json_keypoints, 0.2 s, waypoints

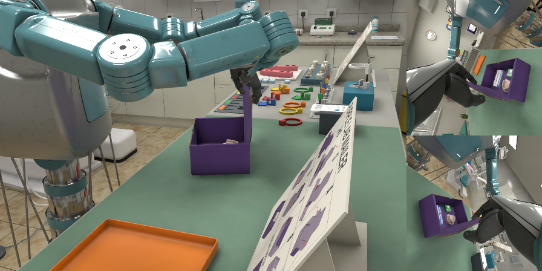R 540 -144 1066, 16 42 -89, -56 78 27, 20, tips 15 22 124, 15 72 125, 6 43 74. L 545 164 1067, 15 -43 -89, 58 77 -28, 20, tips 15 -22 125, 15 -72 125, 7 -44 74. Base. Camera 468 -1057 1300, -4 94 -34, 100 3 -5
{"right": {"points": [521.2, -194.3, 1173.4, 551.1, -159.2, 1060.8, 528.6, -127.8, 1071.8], "thumb": [14.8, 22.3, 124.4], "index": [15.1, 71.7, 125.3], "middle": [6.3, 43.1, 74.1]}, "left": {"points": [527.3, 215.4, 1174.4, 556.4, 179.4, 1061.9, 533.2, 148.6, 1072.9], "thumb": [15.3, -22.4, 124.7], "index": [15.5, -71.6, 125.0], "middle": [6.7, -43.6, 73.7]}, "base": [0.0, 0.0, 0.000]}

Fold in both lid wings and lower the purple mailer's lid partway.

{"right": {"points": [525.3, -184.5, 1152.8, 555.2, -149.4, 1040.3, 533.5, -118.5, 1051.1], "thumb": [14.9, 23.7, 124.3], "index": [15.1, 70.8, 125.3], "middle": [6.3, 43.1, 74.2]}, "left": {"points": [531.6, 205.3, 1153.8, 560.7, 169.2, 1041.3, 537.9, 138.5, 1052.3], "thumb": [15.3, -23.9, 124.7], "middle": [6.7, -43.7, 73.7]}, "base": [0.1, 0.1, 0.000]}
